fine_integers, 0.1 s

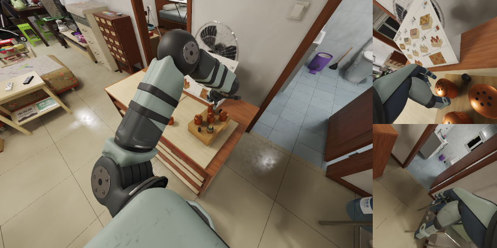R 346 -461 287, 1 0 -100, 100 -4 1, 81, tips 13 -10 103, 18 89 104, 3 90 105, -11 90 102. L 586 293 133, 1 0 -100, -65 -76 -1, 36, tips 12 -6 104, 13 -72 106, 5 -36 63, -8 -34 55. Base. Head 43 52. Camera 110 49 617, 45 42 -79, 68 -73 0
34571,-46148,28666,22630,21692,19,8060,1254,-1035,10329,1774,8899,10427,332,8962,10528,-1053,8990,10218,58567,29277,13342,-29459,10771,-136,3593,1246,-572,10441,1252,-7241,10552,532,-3609,6252,-818,-3361,5517,0,0,0,7473,9063

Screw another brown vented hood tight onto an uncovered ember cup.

34476,-45995,28758,22628,21692,29,8060,1251,-1032,10330,1776,8897,10428,329,8961,10529,-1056,8988,10219,58534,29347,13078,-29457,10824,-88,3572,1257,-612,10441,1253,-7194,10550,534,-3611,6263,-817,-3371,5490,4,-13,-3,7471,9065
